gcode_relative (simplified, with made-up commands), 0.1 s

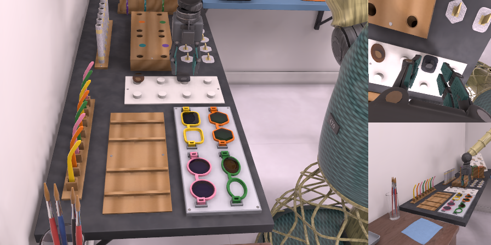R 564 -249 53, 0 0 -100, -100 4 0, 49. Camera 695 738 640, -11 -77 -63, -99 9 6

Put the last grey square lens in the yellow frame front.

G4 P0
